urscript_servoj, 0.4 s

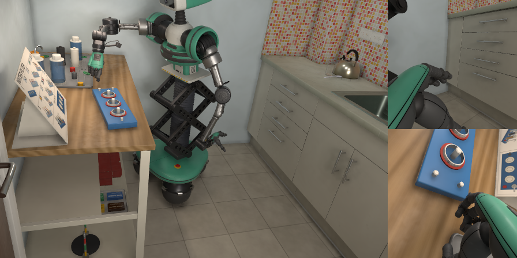R joints 96 34 -85 92 83 -70 3, 548 -58 900, -10 -23 -97, 57 78 -25, 32, tips 15 15 108, 16 79 109, 6 44 74, -10 40 66, -21 39 60. L joints -7 33 -41 54 59 -101 -126, -112 350 508, -77 32 -55, 60 63 -48, 96, tips 15 12 123, 21 -106 124, 4 -106 125, -13 -107 122, -28 -104 102. Torso joints 204. Base. Camera 1318 1486 1532, -62 -63 -47, -75 66 12
servoj([1.6723, 0.6005, -1.4868, 1.6004, 1.4401, -1.2251, 0.0438]) # right
rq_move(171) # right
set_thumb([0.015, 0.015, 0.108]) # right
set_index([0.016, 0.079, 0.109]) # right
set_middle([0.006, 0.044, 0.074]) # right
set_ring([-0.010, 0.040, 0.066]) # right
set_little([-0.021, 0.039, 0.060]) # right
servoj([-0.1305, 0.5745, -0.7089, 0.9480, 1.0322, -1.7652, -2.2052]) # left
rq_move(0) # left
set_thumb([0.015, 0.012, 0.123]) # left
set_index([0.021, -0.106, 0.124]) # left
set_middle([0.004, -0.106, 0.125]) # left
set_ring([-0.013, -0.107, 0.122]) # left
set_little([-0.028, -0.104, 0.102]) # left
set_torso([0.204])
set_base([0.000, 0.000, 0.0000])

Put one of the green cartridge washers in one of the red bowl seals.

servoj([1.6063, 0.9424, -1.4373, 1.7780, 1.5443, -1.1026, -0.4031]) # right
set_thumb([0.015, 0.015, 0.109]) # right
set_index([0.016, 0.079, 0.108]) # right
set_little([-0.021, 0.039, 0.059]) # right
servoj([-0.1329, 0.5776, -0.7073, 0.9545, 1.0335, -1.7663, -2.2034]) # left
set_base([0.000, 0.000, -0.0005])
